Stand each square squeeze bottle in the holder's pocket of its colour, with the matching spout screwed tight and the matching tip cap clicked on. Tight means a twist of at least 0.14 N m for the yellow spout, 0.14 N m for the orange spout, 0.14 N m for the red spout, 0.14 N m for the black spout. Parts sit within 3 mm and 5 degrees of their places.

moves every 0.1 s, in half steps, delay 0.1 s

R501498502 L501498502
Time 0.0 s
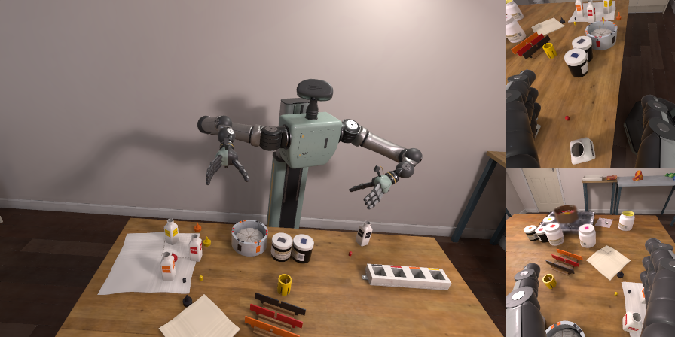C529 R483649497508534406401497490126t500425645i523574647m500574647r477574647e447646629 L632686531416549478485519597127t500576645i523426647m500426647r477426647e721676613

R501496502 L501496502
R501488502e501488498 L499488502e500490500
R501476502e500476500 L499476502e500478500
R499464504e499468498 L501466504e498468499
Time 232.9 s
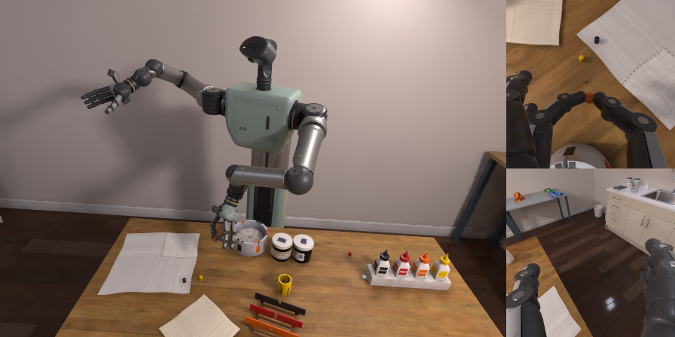C529 R351598543444534425419497559126t500425645i523574647m500574647r477574647e411597665 L474712484464582454427506568007t500511644i523423645m500487646r477422645e546630466

L578452443499474498500e502392480
L580454444499472498500e504390485
L584460445501472498500e513390491
L590466446501470498500e530410496
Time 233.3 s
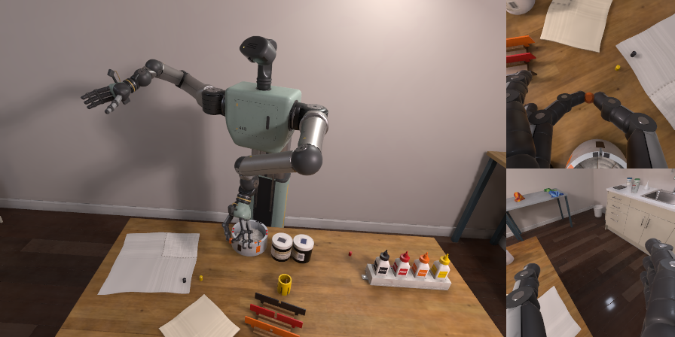C529 R351598543444534425419497559126t500425645i523574647m500574647r477574647e411597665 L491702472474581448415506552007t500511644i523423645m500487646r477422645e549607462

L596476448500468500500e547448495
L599484451500466500500
L597492457501468498500
L601498460501472498500
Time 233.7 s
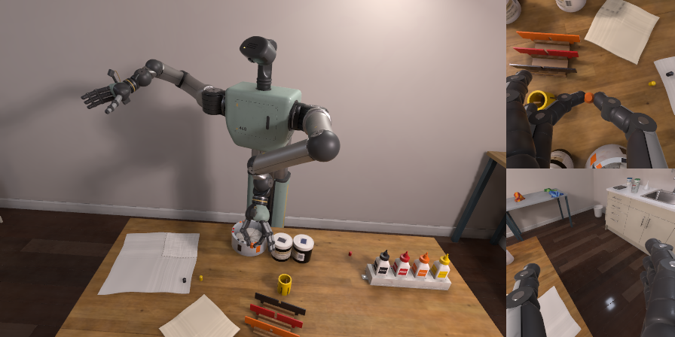C529 R351598543444534425419497559126t500425645i523574647m500574647r477574647e411597665 L511697460487582444405506530007t500511644i523423645m500487646r477422645e560594460

L602498462498472499500
L604498469498474499500e583492507
L606500472500474500500e588492512
L605500473500472500500e595500518
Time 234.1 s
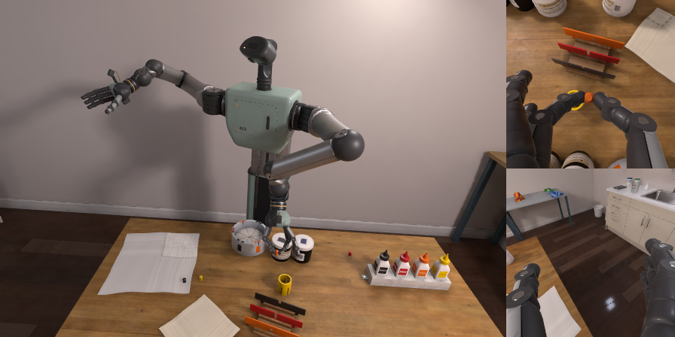C529 R351598543444534425419497559126t500425645i523574647m500574647r477574647e411597665 L534697452499582442401506510007t500511644i523423645m500487646r477422645e579593460

L604498477501474498500e599512524
L607498480501474498500e603510533
L609500483498474499500e602506543
L607500489498474499500e595508547
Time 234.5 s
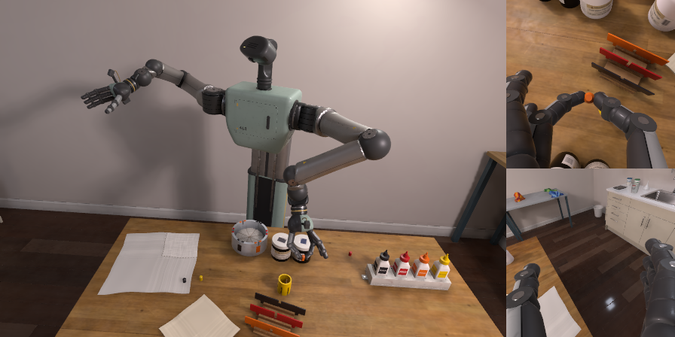C529 R351598543444534425419497559126t500425645i523574647m500574647r477574647e411597665 L557697447511582444401507490007t500511644i523423645m500487646r477422645e601594466

L606498492500472500500e598516559
L608498493500472500500e601530568
L609500497500474500500e600536580
L610500502499474498500t500479489e586538585
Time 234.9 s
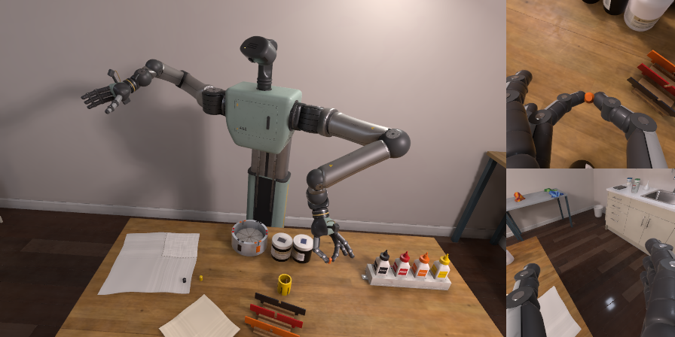C529 R351598543444534425419497559126t500425645i523574647m500574647r477574647e411597665 L581697445522582447405506470007t500511644i523423645m500487646r477422645e624598479

Re501498498 L609498504499474498500e578536586
L610500508500474500500
L607500511500474500500
L604496515498474499500
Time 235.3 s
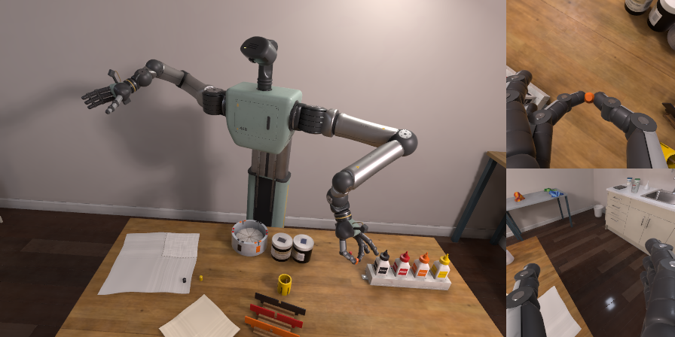C529 R351598543444534425419497559126t500425645i523574647m500574647r477574647e411597665 L605697445532582453413506452007t500512644i523423645m500487646r477422645e642605499

L607500520498472499500
L604498523500474500500e529500575
L603498527500474500500e524496571
L603498531499474498500e520500570
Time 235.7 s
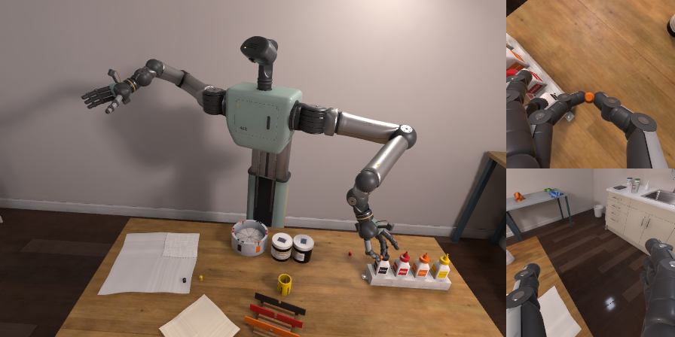C529 R351598543444534425419497559126t500425645i523574647m500574647r477574647e411597665 L628697449541582460424506435007t500512644i523423645m500487646r477422645e651608518

L601498533499476498500e519510574
L600498534500476500500
L600498536500476500500
L601500541500474500500
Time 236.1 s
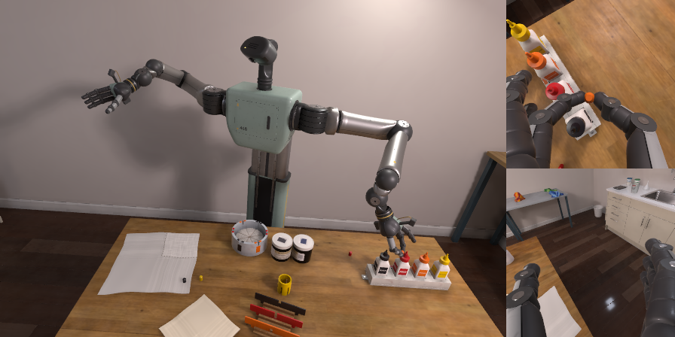C529 R351598543444534425419497559126t500425645i523574647m500574647r477574647e411597665 L651697456548582469438506422007t500512644i523423645m500487646r477422645e655609534

L596500542498474499500e500500550
L591500544498472499500e502506546
L574504540501476498500e502508530
L550512529501480498500e500502506
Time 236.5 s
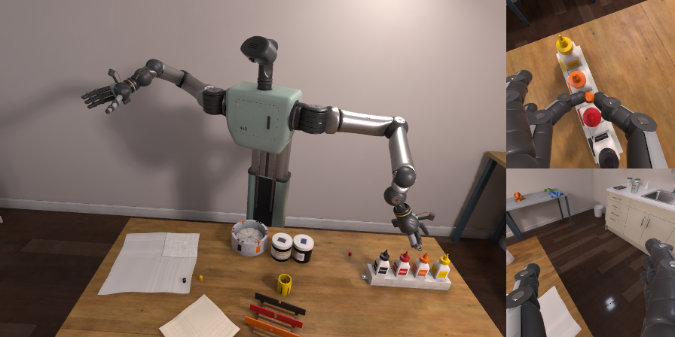C529 R352598543444534425419497559126t500425645i523574647m500574647r477574647e411597665 L672697466554582479455506411007t500512644i523423645m500487646r477422645e656609545

L525512515500486500500
L509506505
hold
hold
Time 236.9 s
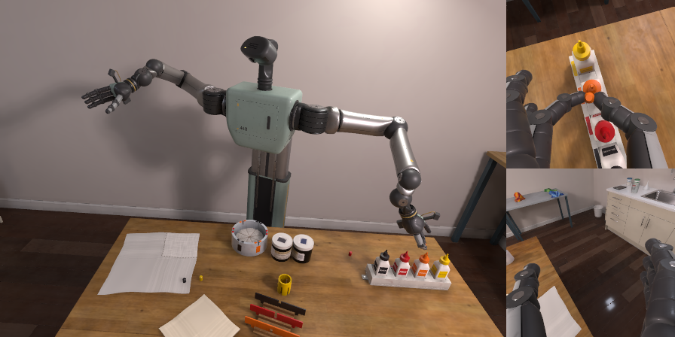C529 R352598543444534425419497559126t500425645i523574647m500574647r477574647e411597665 L677700469555582483462506408007t500512644i523423645m500487646r477422645e656609546

hold
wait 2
L496500501
Lt500479490m500536477
hold
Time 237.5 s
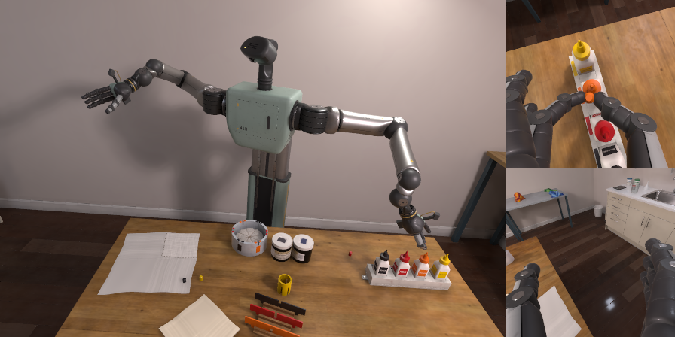C529 R352598543444534425419497559126t500425645i523574647m500574647r477574647e411597665 L677700469555582483462506408007t500512644i523423645m500487646r477422645e656609546

hold
L502500501
L505502497
L507504496
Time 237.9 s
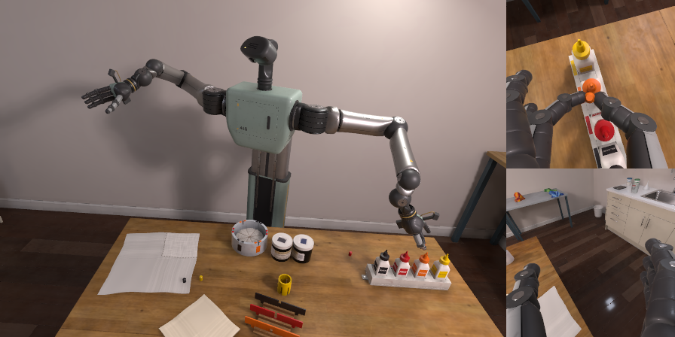C529 R352598543444534425419497559126t500425645i523574647m500574647r477574647e411597665 L677700469555582483462506408007t500512644i523423645m500488646r477422645e656609546

L509504496
L511504499
L509504498
L507504496
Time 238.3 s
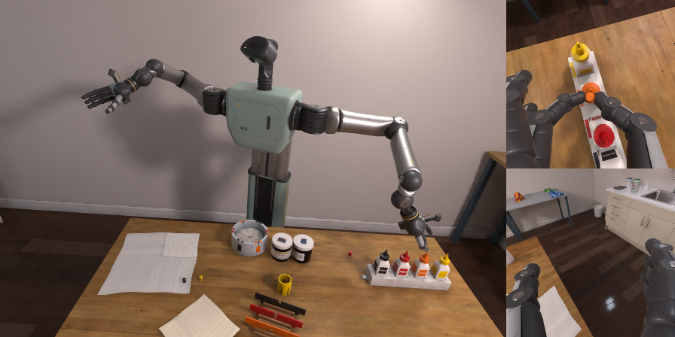C529 R352598543444534425419497559126t500425645i523574647m500574647r477574647e411597665 L679701468555582483462506408007t500512644i523423645m500488646r477422645e656609545

L509504496
L509504496
L507506498
L502506499
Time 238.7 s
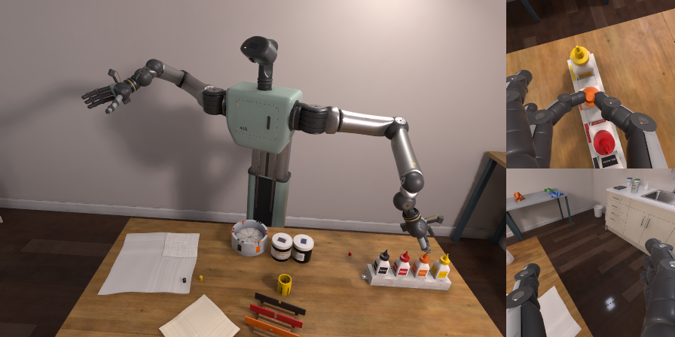C529 R352598543444534425419497559126t500425645i523574647m500574647r477574647e411597665 L681702467555582483462506408007t500512644i523423645m500488646r477422645e656609544

L500506500
L500506500
L499508502e500504500
L499512502e497508497
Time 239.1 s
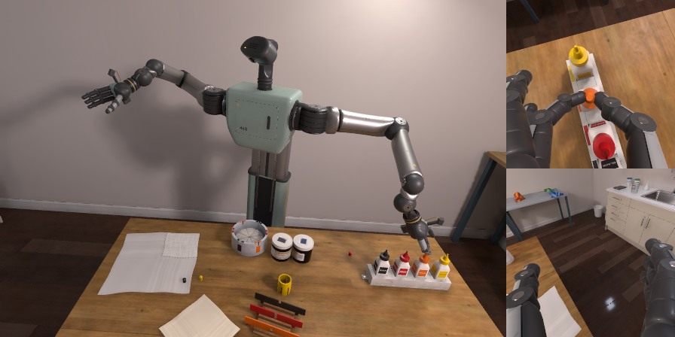C529 R352598543444534425419497559126t500425645i523574647m500574647r477574647e411597665 L681704466555582483462506408007t500512644i523423645m500488646r477422645e656609543

L501514502
L501516502
L501520502502500501500t500478488m500534479
L502514499t500480490m500530483r500501500
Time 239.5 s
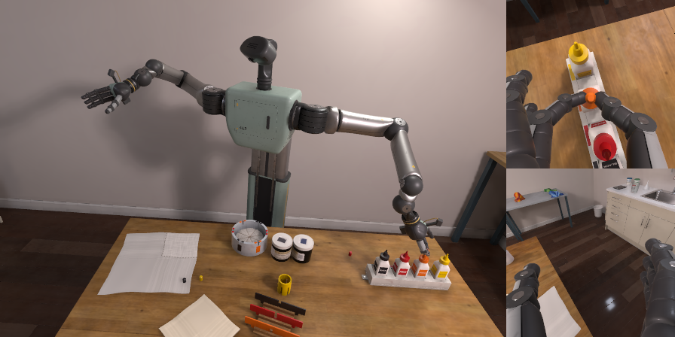C529 R351598543444534425419497559126t500425645i523574647m500574647r477574647e411597665 L681706467555581483462507408006t500513645i523423645m500489645r477422645e656610542

L500510500t500486494i500502501m500522490r500502501
L498510501t500485493i500501500m500525487r500501500
Lt500482492m500529485
Lt500480490i500499500m500532482r500499500
